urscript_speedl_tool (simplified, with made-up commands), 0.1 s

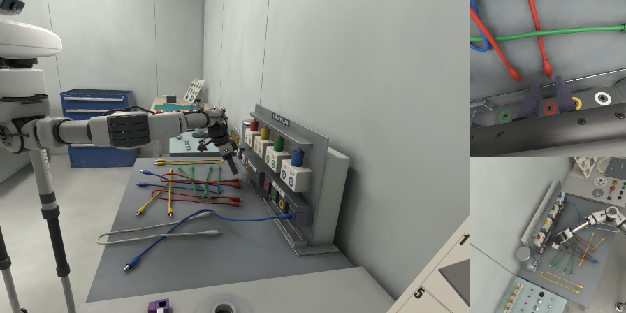R 18 385 986, 40 91 7, -20 1 98, 25. Base. Camera 1240, 2 32 95, 100 -5 0

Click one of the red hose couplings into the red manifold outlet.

speedl(in_tool([0.036, 0.008, 0.073, 0.02, -0.06, 0.04]), a=5)
rq_move(197)
set_base([0.000, 0.000, 0.00])
